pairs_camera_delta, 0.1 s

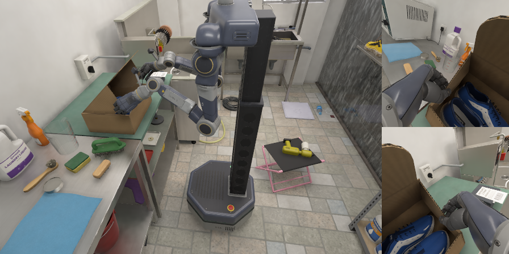R -314 -311 1294, -71 68 20, -35 -59 73, 2, tips 17 38 124, 20 57 126, 4 52 125, -12 51 120, -27 51 109. L -361 -107 1052, -59 19 78, 61 -52 59, 0, tips 17 -40 124, 19 -55 125, 4 -52 125, -12 -52 120, -27 -51 110. Base. Camera 1616, -5 -77 -64

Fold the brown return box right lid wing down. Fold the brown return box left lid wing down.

R: position x=-1 y=+2 z=+0 rotation rx=-0.1 ry=-0.3 rz=-0.5 grip=+6 thumb thumb_x=-1 thumb_y=-3 thumb_z=+0 index index_x=+0 index_y=+4 index_z=+0 middle middle_x=+0 middle_y=+5 middle_z=+0 ring ring_x=+0 ring_y=+5 ring_z=+0 little little_x=+0 little_y=+5 little_z=+0 | L: position x=+0 y=-1 z=+3 rotation rx=+0.2 ry=+0.8 rz=+0.3 thumb thumb_x=-4 thumb_y=-24 thumb_z=-11 index index_x=+0 index_y=+19 index_z=-8 middle middle_x=+1 middle_y=+6 middle_z=-4 ring ring_x=+0 ring_y=+1 ring_z=-1 little little_x=+0 little_y=+0 little_z=+0 | base forward=+0 left=+0 turn_left=+0.0
